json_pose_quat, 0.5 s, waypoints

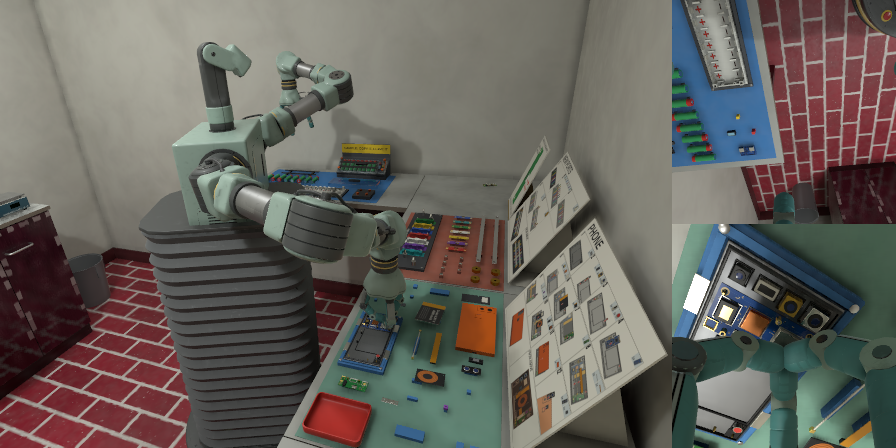R 393 -294 830, 0 0 -100, 93 -38 0, 0, tips 0 -7 133, 6 3 133, -6 3 134. L 165 588 1123, 0 0 -100, 0 -100 0, 142, tips 0 82 147, 71 -41 147, -71 -41 147. Base. Camera 281 -1075 1450, 2 91 -42, 100 -4 -6
{"right": {"position": [0.393, -0.294, 0.830], "rotation": [0.002, -0.830, -0.557, 0.001], "gripper": 0.000, "thumb": [0.000, -0.007, 0.133], "index": [0.006, 0.003, 0.133], "middle": [-0.006, 0.003, 0.134]}, "left": {"position": [0.165, 0.588, 1.123], "rotation": [0.001, 1.000, 0.000, -0.001], "gripper": 0.142, "thumb": [0.000, 0.082, 0.147], "index": [0.071, -0.041, 0.147], "middle": [-0.071, -0.041, 0.147]}, "base": [0.000, 0.000, 0.000]}

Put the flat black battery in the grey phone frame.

{"right": {"position": [0.393, -0.294, 0.848], "rotation": [-0.001, -0.830, -0.557, 0.002], "thumb": [0.000, -0.005, 0.131], "index": [0.003, 0.002, 0.131], "middle": [-0.002, 0.001, 0.130]}, "left": {"position": [0.164, 0.588, 1.123]}}
